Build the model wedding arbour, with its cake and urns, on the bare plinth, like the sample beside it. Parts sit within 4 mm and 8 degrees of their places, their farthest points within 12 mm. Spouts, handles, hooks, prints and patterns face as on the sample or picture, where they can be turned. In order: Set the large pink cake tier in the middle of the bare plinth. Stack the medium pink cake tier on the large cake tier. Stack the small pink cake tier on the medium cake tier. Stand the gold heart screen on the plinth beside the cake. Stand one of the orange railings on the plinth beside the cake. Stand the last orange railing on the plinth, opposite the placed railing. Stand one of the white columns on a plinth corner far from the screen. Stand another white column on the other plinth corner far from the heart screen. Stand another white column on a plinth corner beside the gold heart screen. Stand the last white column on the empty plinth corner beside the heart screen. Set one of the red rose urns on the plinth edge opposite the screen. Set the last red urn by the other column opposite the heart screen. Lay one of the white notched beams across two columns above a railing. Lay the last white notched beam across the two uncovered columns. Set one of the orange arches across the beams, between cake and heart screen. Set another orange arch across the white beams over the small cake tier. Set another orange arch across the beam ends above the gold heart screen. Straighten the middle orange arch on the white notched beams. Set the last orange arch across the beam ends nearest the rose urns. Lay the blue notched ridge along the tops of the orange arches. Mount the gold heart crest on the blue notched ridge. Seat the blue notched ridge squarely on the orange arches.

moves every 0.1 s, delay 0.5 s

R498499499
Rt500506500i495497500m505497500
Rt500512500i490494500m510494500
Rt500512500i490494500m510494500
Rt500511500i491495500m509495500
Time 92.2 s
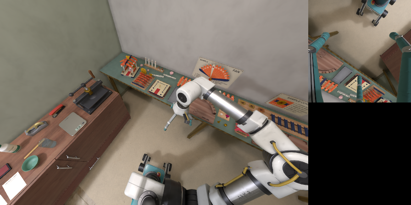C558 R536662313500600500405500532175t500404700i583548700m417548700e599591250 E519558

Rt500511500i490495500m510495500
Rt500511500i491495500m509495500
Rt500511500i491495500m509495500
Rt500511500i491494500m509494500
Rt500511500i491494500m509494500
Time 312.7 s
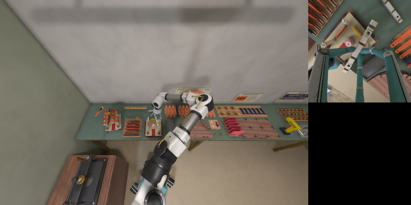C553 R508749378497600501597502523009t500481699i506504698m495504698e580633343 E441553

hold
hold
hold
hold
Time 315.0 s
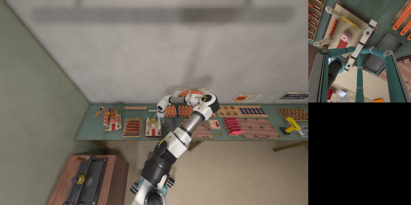C553 R515753373497600500600503501009t500481699i506504698m495504698e582629339 E441553

R499505499
R500504499
R500504499
R500504499
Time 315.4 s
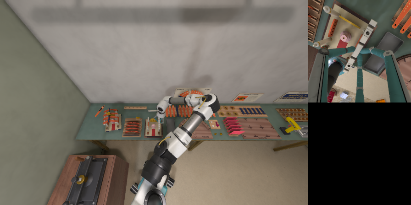C553 R515754372497600502600503497009t500481699i506504698m495504698e582628339 E441553

R500505499
R500504499
hold
hold
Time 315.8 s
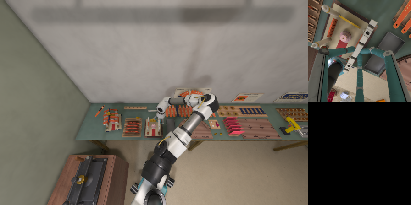C553 R515756372497600502600503497009t500481699i506504698m495504698e582629340 E441553

R500501499
R500499499t500516495i497492498m506491497
Rt500505498i499497499m502496499
Rt500499500i501500500m499500500
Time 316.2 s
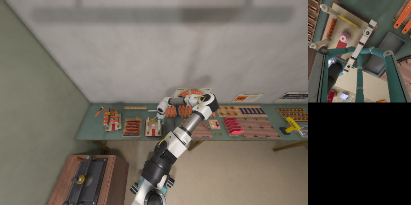C553 R515757372497600502600503497009t500481699i506504698m495504698e582630341 E441553

R500499499t500499500i501500500m499500500
Rt500499500i502501500m498501500
Rt500498500i503501500m498501500
R499499499t500495500i508504500m492504500
Rt500492500i513507501m486507501
Rt500495500
Rt500499500i507504501
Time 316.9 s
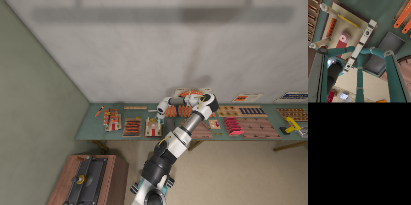C553 R515757372497600502600503497012t500478699i506505698m494505698e582629340 E441553

Rt500503501m497501501
Rt500504501
hold
hold
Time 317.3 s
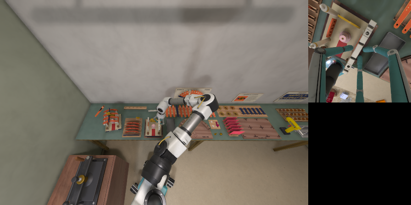C553 R515757372497600502600503497033t500471699i517510698m483510699e582629340 E441553

Ri501500501
hold
hold
R500488499
